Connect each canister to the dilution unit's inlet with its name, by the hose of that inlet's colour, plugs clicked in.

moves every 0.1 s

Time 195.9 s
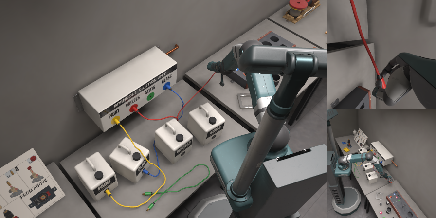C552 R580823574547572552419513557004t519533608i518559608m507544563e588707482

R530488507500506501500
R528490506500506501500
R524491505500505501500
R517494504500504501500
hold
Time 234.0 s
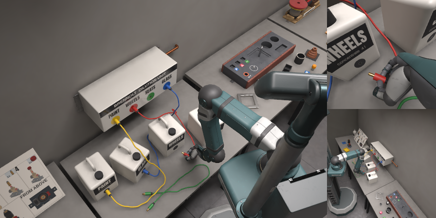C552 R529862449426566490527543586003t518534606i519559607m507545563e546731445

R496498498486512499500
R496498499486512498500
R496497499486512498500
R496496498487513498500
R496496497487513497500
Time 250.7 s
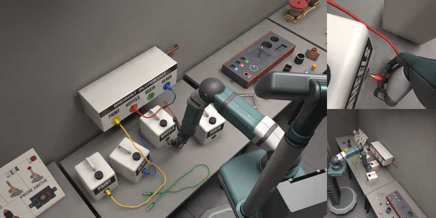C552 R509859467428569496564568534002t516534606i519559607m507545563e545718441

R499503500
R499505500
R499506501
R499504501
R498502503
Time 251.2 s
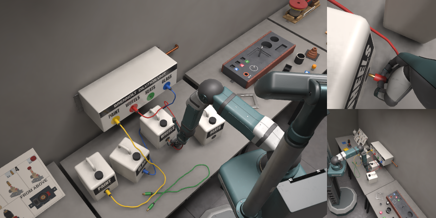C552 R509861467428570496564568534002t516534606i519559607m507545563e544720441

R497500504
R497500504500501500500
R497500503
R498500502
hold
hold
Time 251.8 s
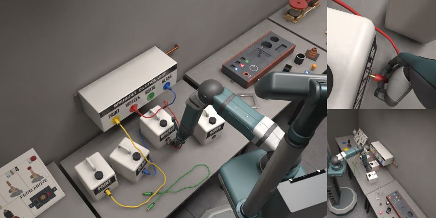C552 R508861468428569496564569534002t515534606i519559607m507545563e545721441

R500497501
R502495502
hold
hold
hold
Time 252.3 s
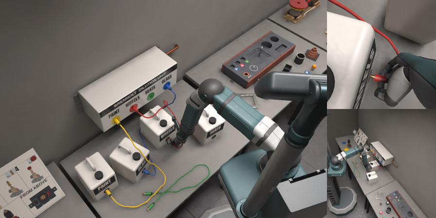C552 R508860468428570496565568534002t515534606i519559607m507545563e545720441

R499499502
R498499504
R497498505
R496498505
R496498505
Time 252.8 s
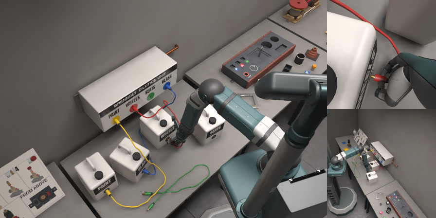C552 R508860469429570496565568534002t514535606i519559608m507545563e545720442

hold
hold
hold
R500498501
R502498499
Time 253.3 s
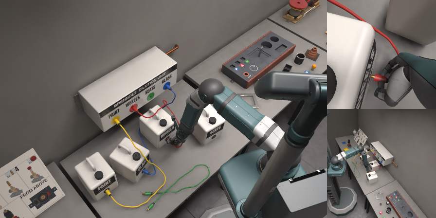C552 R508860469428570496565568534002t515534606i519559608m507545563e545720442

hold
R497499504500501500500
R477500526
R459499546
R467498536
